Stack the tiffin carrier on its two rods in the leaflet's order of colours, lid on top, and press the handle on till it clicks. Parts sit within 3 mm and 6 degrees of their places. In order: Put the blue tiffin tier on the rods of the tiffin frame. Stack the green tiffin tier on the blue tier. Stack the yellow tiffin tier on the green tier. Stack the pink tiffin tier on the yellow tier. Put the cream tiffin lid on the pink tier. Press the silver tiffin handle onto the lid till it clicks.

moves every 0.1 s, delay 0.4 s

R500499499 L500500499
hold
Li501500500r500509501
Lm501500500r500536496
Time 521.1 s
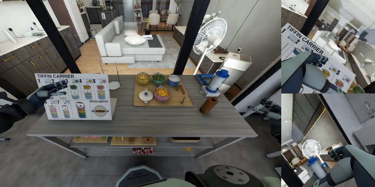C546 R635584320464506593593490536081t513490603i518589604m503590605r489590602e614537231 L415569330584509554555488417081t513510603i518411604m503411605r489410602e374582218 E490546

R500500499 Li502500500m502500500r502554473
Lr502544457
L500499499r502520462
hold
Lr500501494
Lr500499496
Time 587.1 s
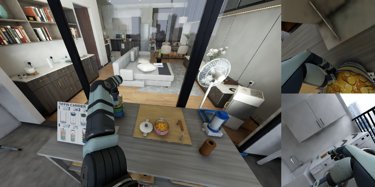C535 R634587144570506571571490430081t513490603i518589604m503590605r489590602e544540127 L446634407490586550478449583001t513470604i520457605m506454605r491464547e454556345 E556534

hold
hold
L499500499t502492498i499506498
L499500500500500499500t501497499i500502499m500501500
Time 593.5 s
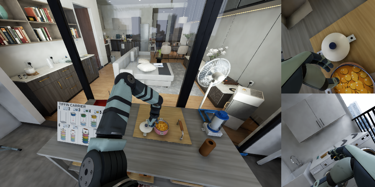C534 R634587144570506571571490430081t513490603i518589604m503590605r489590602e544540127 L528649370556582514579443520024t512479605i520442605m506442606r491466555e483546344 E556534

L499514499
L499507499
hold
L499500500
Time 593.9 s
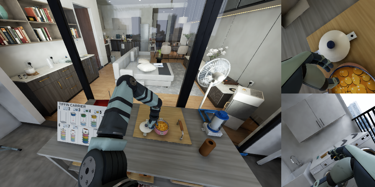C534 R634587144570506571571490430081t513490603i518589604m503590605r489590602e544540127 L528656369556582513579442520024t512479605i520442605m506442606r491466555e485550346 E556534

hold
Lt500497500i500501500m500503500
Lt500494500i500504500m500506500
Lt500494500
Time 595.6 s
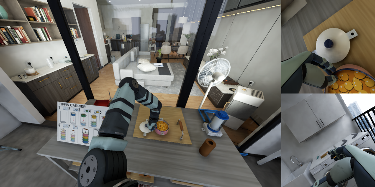C534 R634587144570506571571490430081t513490603i518589604m503590605r489590602e544540127 L528660369556582513579443520007t512473605i521455606m506452605r491466555e486552347 E556534

Lm500506497r500500498
Lt501491497r500500498
L499498500
L499493500r500500498
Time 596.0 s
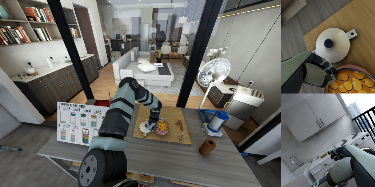C534 R634587144570506571571490430081t513490603i518589604m503590605r489590602e544540127 L528660369556582513579443520002t512469604i519455605m505454605r491466553e486552347 E556534

L499487500
L499479500r500499498
L499474499
L499477499
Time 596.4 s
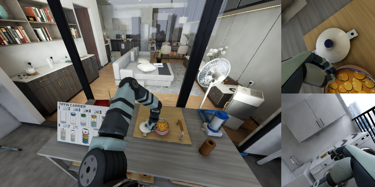C534 R634587144570506571571490430081t513490603i518589604m503590605r489590602e544540127 L528659369556582513579443520002t513469604i519455605m505454605r491466551e486552347 E556534

L499484500
L499492500t500491497i499504498r500499499
hold
hold
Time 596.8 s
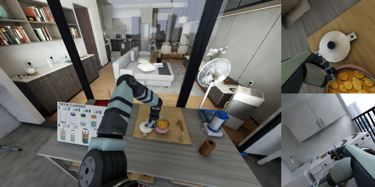C534 R634587144570506571571490430081t513490603i518589604m503590605r489590602e544540127 L528652369556582513579443520002t513469604i519455605m505454605r491466548e484548345 E556534

hold
L499498499
hold
L499495500
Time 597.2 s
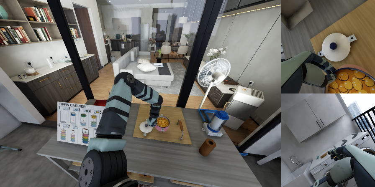C534 R634587144570506571571490430081t513490603i518589604m503590605r489590602e544540127 L528648369556582513580443520002t512469604i519455605m505454605r491465548e483546344 E556534

L499489500
L496479501500499499500
L492470502500497499500
L484464505500494499500
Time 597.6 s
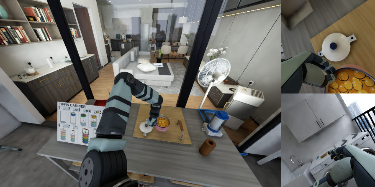C534 R634587144570506571571490430081t513490603i518589604m503590605r489590602e544540127 L528648369556582513580443520002t512469604i519455605m505454605r491464547e483545344 E556534

L475462509500490499500
L466463514500486500500
L459465517500483500500
L456467518500481500500
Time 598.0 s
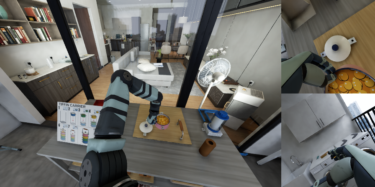C534 R634587144570506571571490430081t513490603i518589604m503590605r489590602e544540127 L526641370556582514579443522002t512469604i519455605m505454605r491464547e479541342 E556534

L455468518500481500500t499491497i500503499m500507496r500499499
L457469518500482500500
L463473516501484500500e489487487
L467475514501486500500e509472477
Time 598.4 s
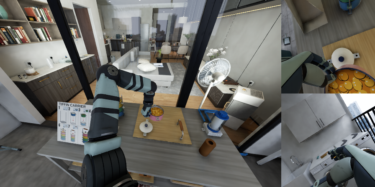C534 R634587144570506571571490430081t513490603i518589604m503590605r489590602e544540127 L514626376552582524574443536002t512469604i519455605m505454605r491464547e467535338 E556534

L464473515500485500500e520466472
L459467516501483500500e517474476
L456466517501482500500e508487487
L455467518501481500500e503495496
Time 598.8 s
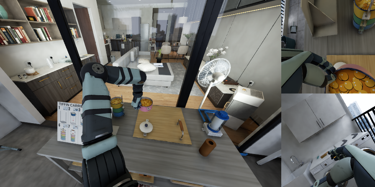C534 R634587144570506571571490430081t513490603i518589604m503590605r489590602e545540127 L496614383544582536562444555002t512469604i520455605m506454605r491464547e458531333 E556534

L455469519500481500500
L456469519500481500500
L456469519501481500500t501491497m499508496
L457470519501481500500
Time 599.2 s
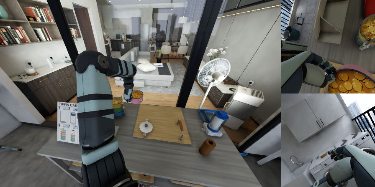C534 R634588144570506571571490430081t513490603i518589604m503590605r489590602e544540127 L479602391533583545548444568002t511469604i520455605m506454605r491464546e464521324 E556534

L458483518501482500500
L460499518501483500500
L470517513501488499500
L483527507501494500500
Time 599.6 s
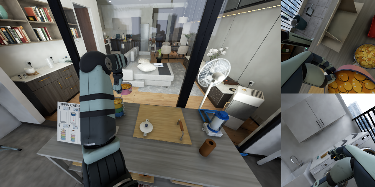C535 R634587144570506571571490430081t513490603i518589604m503590605r489590602e544541127 L461589399519583552527445579002t511469604i520455605m506454604r491464546e466522326 E556534

L494525501501498500500
L500517498
L501508498
hold
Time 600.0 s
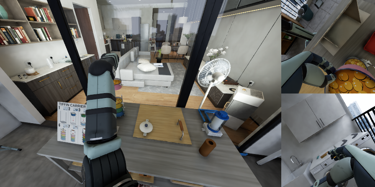C535 R634587144570506571571490430081t513490603i518589604m503590605r489590602e544541127 L444588406507584554508445583001t512469604i520455605m506455604r491464546e465531334 E556534

hold
hold
hold
hold
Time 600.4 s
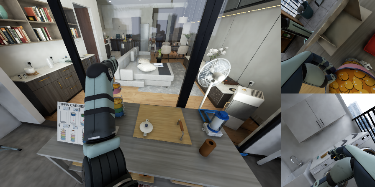C534 R634587144570506571571490430081t513490603i518589604m503590605r489590602e545541127 L443597407506583555507445583002t512469604i520455605m506455604r491464546e462534336 E556534

L500497497
hold
hold
hold
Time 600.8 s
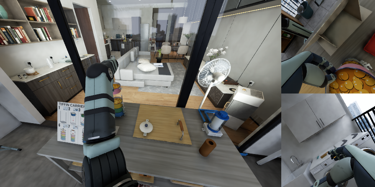C535 R634587144570506571571490430081t513490603i518589604m503590605r489590602e545541126 L443597407506583555507445583002t512469604i520455605m506455604r491464546e462534336 E556534

L499501499500500500500t501490497i500502500
L499504499499501499500
L500509499498501498500
L500511499498501498500
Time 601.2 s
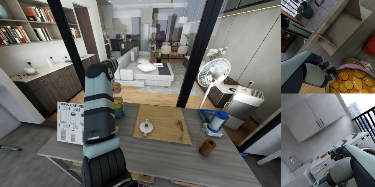C534 R634587144570506571571490430081t513490603i518589604m503590605r489590602e545541127 L443597407506583555507445583002t512469604i520455605m506455604r491464546e461533335 E556534

L499513499
L499513499
L499513498
L500511499
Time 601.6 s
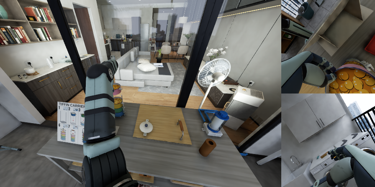C534 R634587144570506571571490430081t513490603i518589604m503590605r489590602e544541127 L443600407508585553507447584001t513469604i520455605m506455604r491464546e461535337 E556534

L500509499
L499506499
L499503498
hold
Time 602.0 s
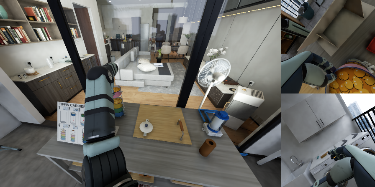C535 R634587144570506571571490430081t513490603i518589604m503590605r489590602e545541126 L443606407509585552507448585001t513469604i520455605m506455604r491464546e460537338 E556534

hold
hold
L500498499
L501499499501501501500
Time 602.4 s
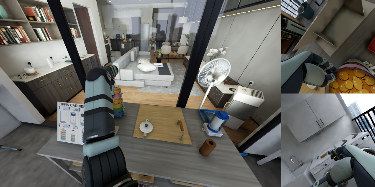C535 R634587144570506571571490430081t513490603i518589604m503590605r489590602e545541126 L443609407509585552507448585002t513469604i520455605m506455604r491464546e459539338 E556534

L501500499i499503499m498506498
L500501499500501501500
L500503499500501501500
L500504499
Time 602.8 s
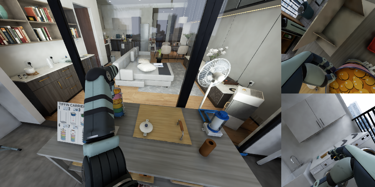C534 R634587144570506571571490430081t513490603i518589604m503590605r489590602e545541127 L443609407509585552507448585001t513469604i520455605m506455604r491464546e458539338 E556534

L500505498
L499504498i499504498m501504498
hold
L499499499
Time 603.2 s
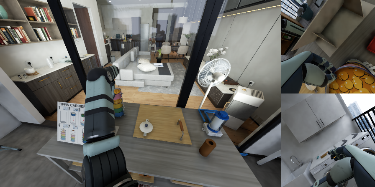C534 R634587144570506571571490430081t513490603i518589604m503590605r489590602e545541127 L444610407508585551509448585001t513469604i520455605m504455604r491464546e459539339 E556534

hold
hold
L499504499t499491497i499503499m499506497
L499510499501501500500
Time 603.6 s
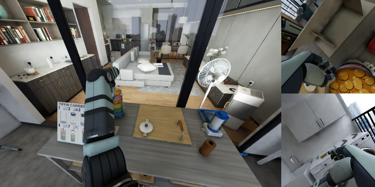C535 R634587144570506571571490430081t513490603i518589604m503590605r489590602e545541127 L444613407508585551509448585001t513469604i520455605m505455604r491464546e459540339 E556534

L499516499
L500518499500501501500
L500515499
L499509499
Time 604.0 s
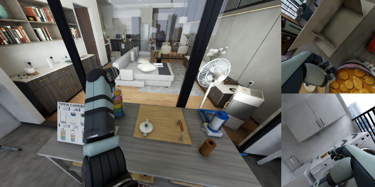C535 R634587144570506571571490430081t513490603i518589604m503590605r489590602e545541127 L444613407508585551509448585001t513469604i520455605m505455605r491464546e458540339 E556534

L499504499
hold
hold
L500499499
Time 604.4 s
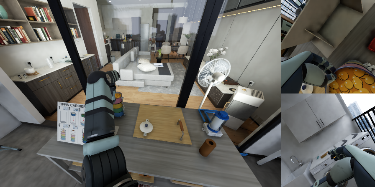C535 R634587144570506571571490430081t513490603i518589604m503590605r489590602e545541126 L444621407508586551511449585002t512469604i520455605m505455604r491464546e457543341 E556534

L500500499t500493497i500502499m500503498
Lt500498500i500501500m500501500
Lt500501500i500499500m500499500
hold
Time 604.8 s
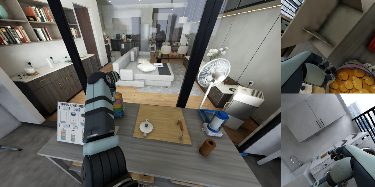C534 R634587144570506571571490430081t513490603i518589604m503590605r489590602e545541127 L444622407508586551511449585001t512469604i520455605m505455604r491464546e457544341 E556534

Li500498500m500498500
Lt500500499m500498500
Lt500502500i500496500m500496500
Lt500506500i500493500m500494501r500501502
Lm500494501r500502505
Lt501503500r500502506
Lt501500500r500502505
Lm501499500r500501504
